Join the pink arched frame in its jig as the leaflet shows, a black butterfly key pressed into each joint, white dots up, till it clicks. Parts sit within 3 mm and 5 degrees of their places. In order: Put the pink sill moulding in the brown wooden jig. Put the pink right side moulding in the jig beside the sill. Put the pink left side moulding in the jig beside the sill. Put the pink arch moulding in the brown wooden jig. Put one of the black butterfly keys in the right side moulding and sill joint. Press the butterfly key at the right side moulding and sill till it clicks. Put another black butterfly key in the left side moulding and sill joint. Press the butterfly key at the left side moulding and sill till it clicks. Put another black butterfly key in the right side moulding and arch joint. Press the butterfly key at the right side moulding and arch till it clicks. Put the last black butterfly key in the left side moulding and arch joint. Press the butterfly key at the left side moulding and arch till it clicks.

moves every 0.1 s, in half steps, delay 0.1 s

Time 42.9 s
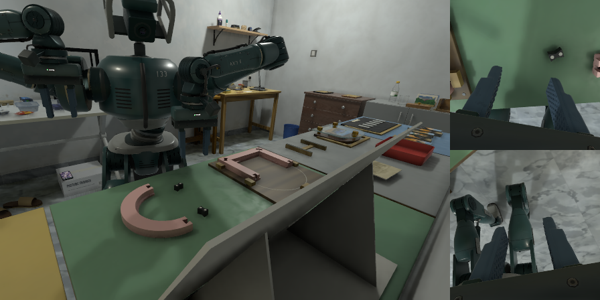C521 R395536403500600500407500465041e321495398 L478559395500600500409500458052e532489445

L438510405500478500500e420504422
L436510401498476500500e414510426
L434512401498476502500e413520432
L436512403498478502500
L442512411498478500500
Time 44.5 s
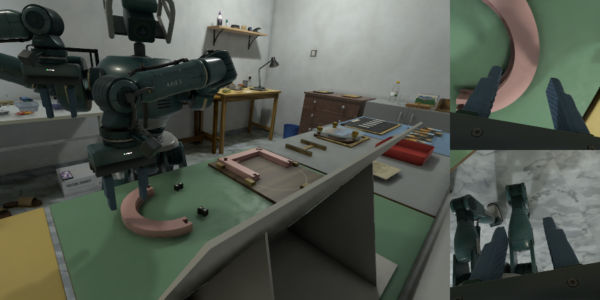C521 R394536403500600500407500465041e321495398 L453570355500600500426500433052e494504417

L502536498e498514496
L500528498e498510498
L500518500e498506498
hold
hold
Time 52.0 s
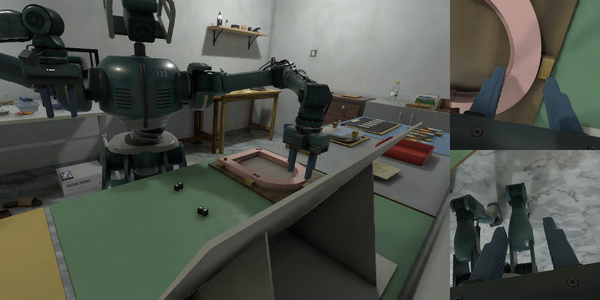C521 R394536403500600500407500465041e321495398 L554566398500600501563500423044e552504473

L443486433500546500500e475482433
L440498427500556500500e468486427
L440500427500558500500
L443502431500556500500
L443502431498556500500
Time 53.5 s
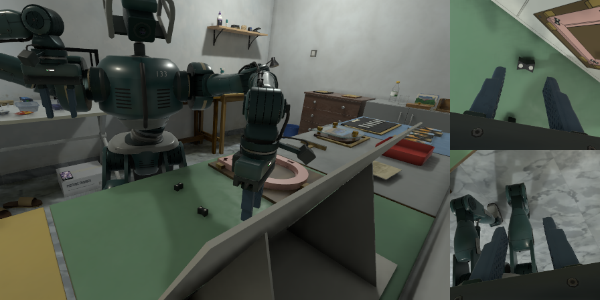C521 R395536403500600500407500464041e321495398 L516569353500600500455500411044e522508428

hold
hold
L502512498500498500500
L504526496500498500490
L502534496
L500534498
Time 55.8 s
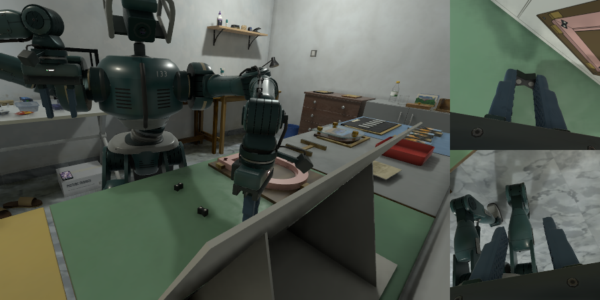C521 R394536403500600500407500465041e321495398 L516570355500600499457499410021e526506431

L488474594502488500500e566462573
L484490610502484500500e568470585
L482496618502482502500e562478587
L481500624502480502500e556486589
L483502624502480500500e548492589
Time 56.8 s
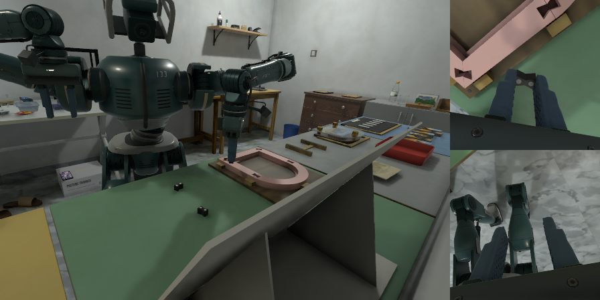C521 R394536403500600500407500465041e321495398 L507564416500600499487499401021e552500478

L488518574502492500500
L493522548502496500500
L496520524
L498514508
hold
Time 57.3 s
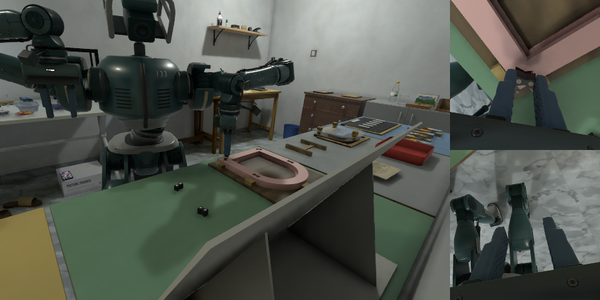C521 R394536403500600500407500465041e321495398 L504568431500600500492500400021e554504486

L500502500
hold
hold
L498502500
L496506498
L496508498
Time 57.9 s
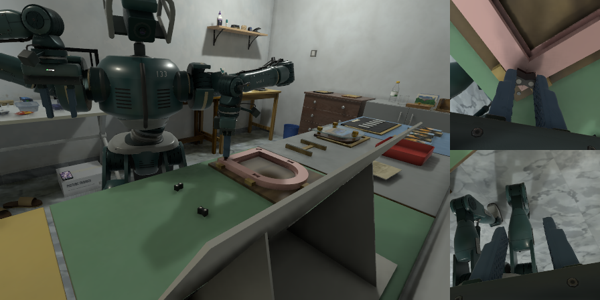C521 R394536403500600500407500465041e321495398 L504569431500600500492500400021e554504485

L498506498
L500506500
L500510500
L500510500
L500508500
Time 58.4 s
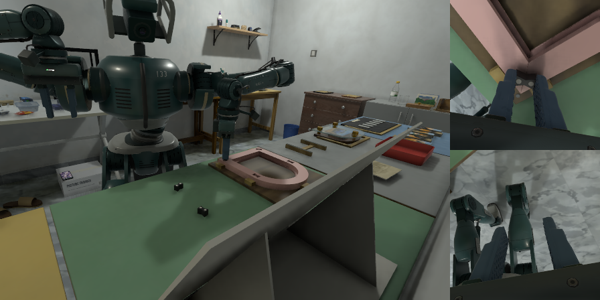C521 R394536403500600500407500465041e321495398 L503572431500600500492500400021e554505484

L500506500
hold
hold
L500500500500500500510
L500500500500500500508
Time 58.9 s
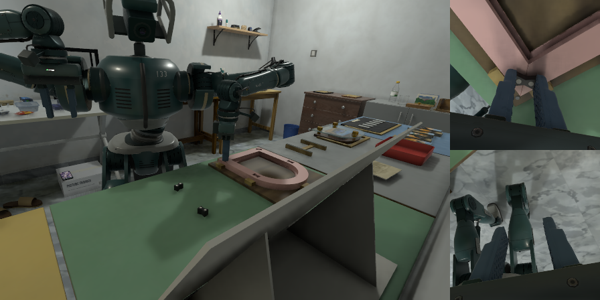C521 R394536403500600500407500465041e321495398 L503572431500600500492500400027e554505484

hold
L500494500
L500484500
L500486500
L500494500
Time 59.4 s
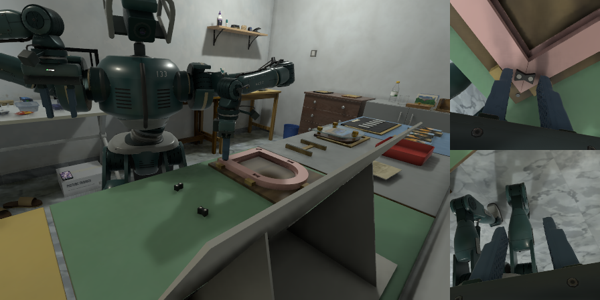C521 R394536403500600500407500465041e321495398 L503570431500600500492500400029e554504485

hold
hold
L500500500500500500478
hold
hold
hold
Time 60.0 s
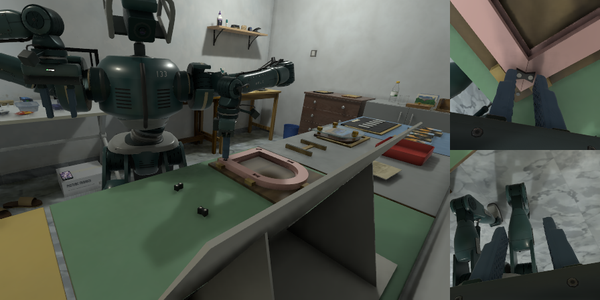C521 R394536403500600500407500465041e321495398 L503570431500600500492500400012e554504485

hold
hold
L500502500
L500510500
L500516500
L500514500
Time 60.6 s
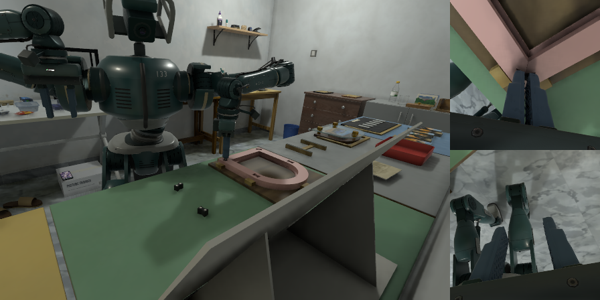C521 R394536403500600500407500465041e321495398 L503571431500600500492500400004e554505485

L500512500
L500516500
L500520500
L500522500
L500524500
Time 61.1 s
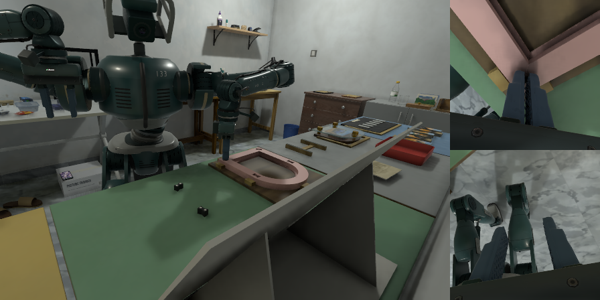C521 R394536404500600500407500464041e321495398 L503572431500600500492500400004e554505484

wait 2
L500512500
L498496498500500502540
L488472484500502502500e492474482
L471452465500506500500
L449464439500518500500
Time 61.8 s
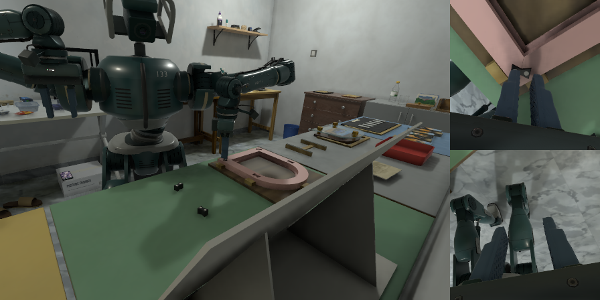C521 R394536403500600500407500465041e321495398 L500567427500600500490500400023e553500479

L432488419500530500500
L426502412500536500500
L424506412500538502500
L428508413500538502500e438494401
L434510419498534502500e438498415
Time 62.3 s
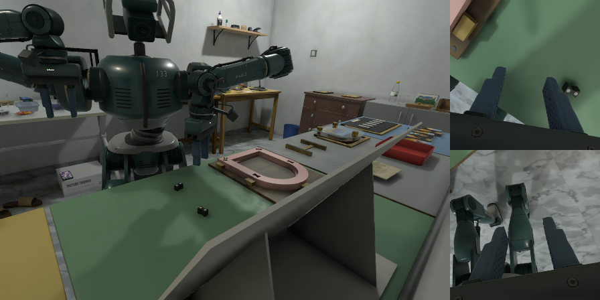C521 R394536403500600500407500465041e321495398 L481566403500600501459501409044e538495449

L445516435498524500500
L461520453498516500500
L477522470
L490518486
L498510496
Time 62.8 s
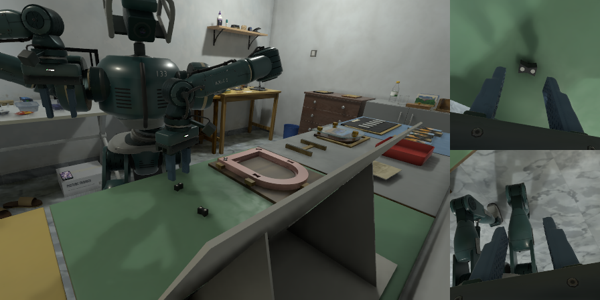C521 R394536403500600500407500464041e321495398 L471571392499600501447500415044e529497437

L500504498
hold
hold
L502514500
L502528498500500502490
L500536498
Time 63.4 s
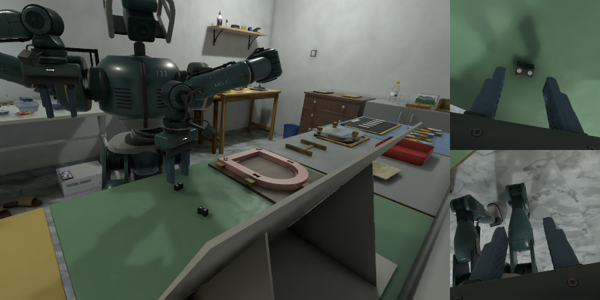C521 R394536403500600500407500465041e321495398 L471574392499600500447500415044e529499436

L500534498
L500526500
L500516500
L500508500
hold
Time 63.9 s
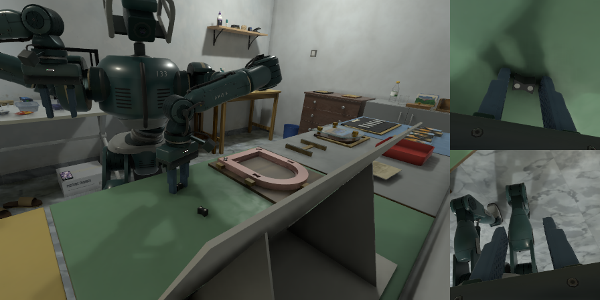C521 R394536403500600500407500465041e321495398 L472580391499600500447499415034e529502435

hold
L500496500
L500484500500500500510
L500462500
L500448500e498472510
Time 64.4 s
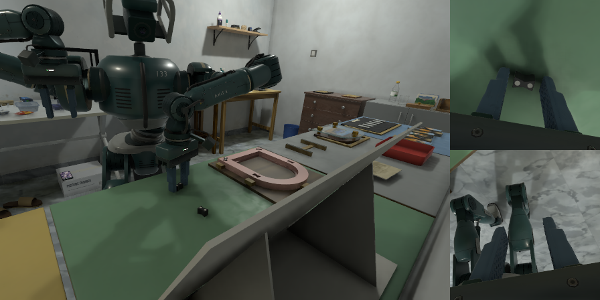C521 R394536403500600500407500465041e321495398 L472576391499600500447500415044e529501436

L500458500e496474508
L500480500
L502500500
L500508500
L500508500
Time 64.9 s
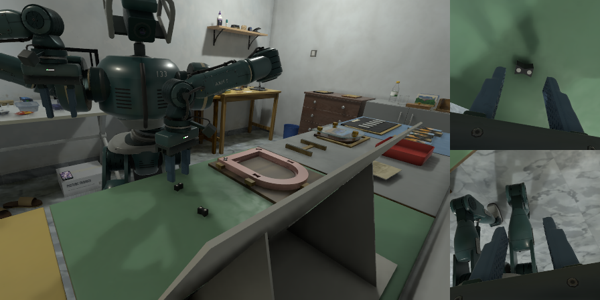C521 R394536403500600500407500465041e321495398 L472571391499600500447500415044e529498437

L500504500
hold
hold
L500514500
L500528502502500500490
L500536502
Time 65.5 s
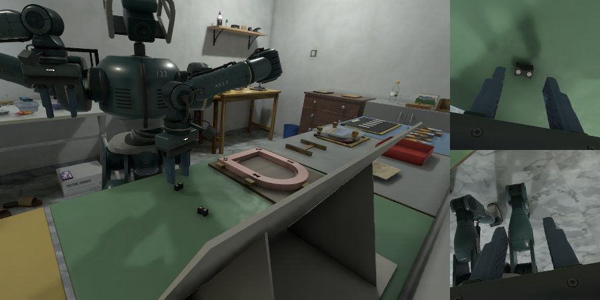C521 R394536403500600500407500465041e321495398 L472574391499600500447500415044e529499436

L500534500
L500524500
L500514500
L500508500
hold
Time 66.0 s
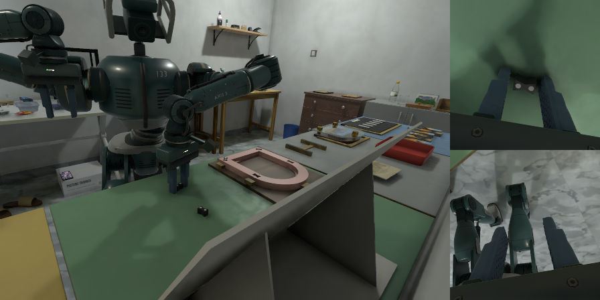C521 R394536403500600500407500464041e321495398 L472580392499600501447500415034e529502435

hold
L500496500
L500484500500500500510
L500462500
L500448500e500470512
L500458500
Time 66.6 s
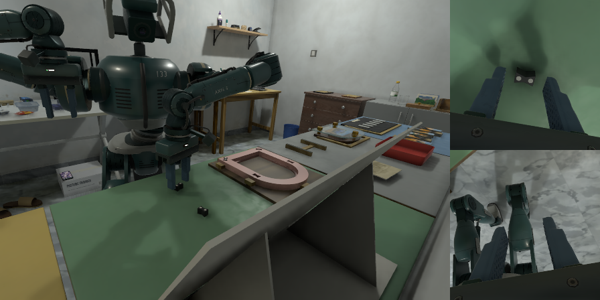C521 R394536403500600500407500465041e321495398 L472573392499600501447500415044e529499436

L500478500
L500498500
L500510500
L500510500
hold
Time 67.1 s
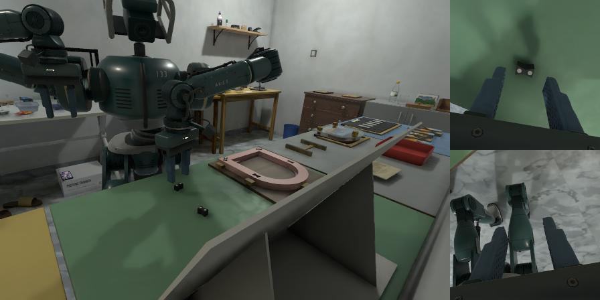C521 R394536403500600500407500465041e321495398 L472572392499600501447500415044e529498437

hold
L500514500
L500528500500500500490
L500536500
L500534500
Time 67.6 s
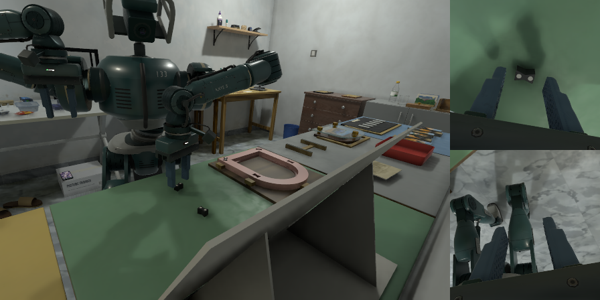C521 R394536403500600500407500465041e321495398 L472577392499600501447500415035e529500436

L500526500
L500516500
L500508500
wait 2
L500496500
L500484500500500502510
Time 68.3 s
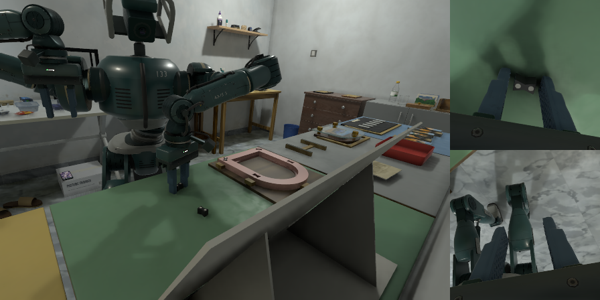C521 R394536403500600500407500464041e321495398 L472580392499600501447500415034e529502435

L500462500
L500448500500500500500e498470510
L500458500
L500480500500500498500
L500498500
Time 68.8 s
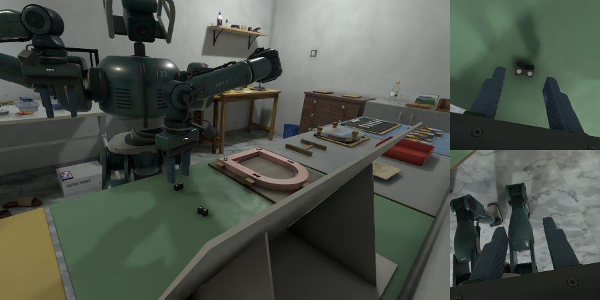C521 R394536403500600500407500465041e321495398 L472571392499600501447500415044e529497437

L500508500
L500510500
hold
hold
hold
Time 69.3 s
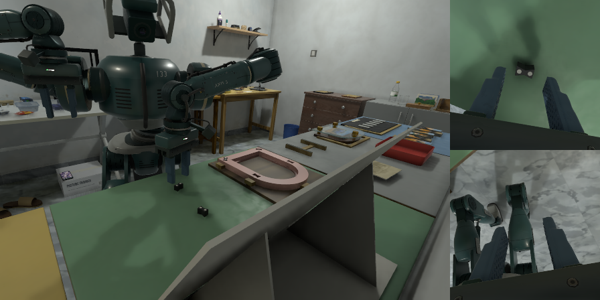C521 R394536403500600500407500465041e321495398 L472572391499600501447500415044e529498437

L500508500
L500518500500500500490
L500524500
L498524500
L498516500
L500510500
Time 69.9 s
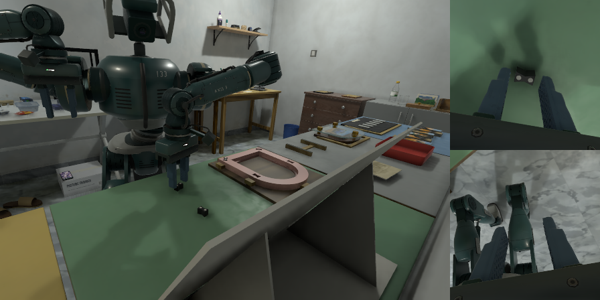C521 R394536403500600500407500465041e321495398 L471577392499600501447500415034e529500435

hold
hold
L500500500
hold
L500500500500500500476
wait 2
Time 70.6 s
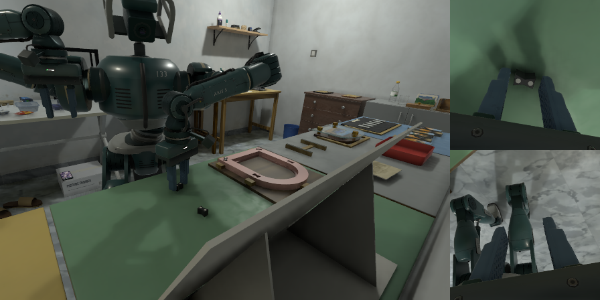C521 R394536403500600500407500465041e321495398 L472578392499600501447500415029e529501435

hold
hold
hold
hold
L500488500
L502472504
